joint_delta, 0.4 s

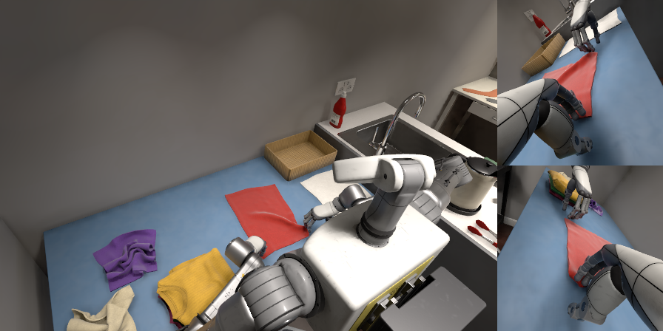R joints 19 81 -72 130 32 -18 14, 381 -276 27, 3 6 -100, 47 88 7, 39, tips 14 23 134, 25 78 135, 7 79 135, -12 79 131. L joints 11 35 -59 131 20 -63 11, 386 34 27, 3 -6 -100, -47 88 -7, 39, tips 14 -23 134, 25 -78 135, 7 -78 136, -12 -79 132. Torso joints 794. Base. Camera -120 446 1081, 63 -42 -66, -52 -85 5

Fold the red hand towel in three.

R521550497542526504503499t500500500r500500500 L514517513552519457520501t500500500i500501500m500500500r500500500 B500500500
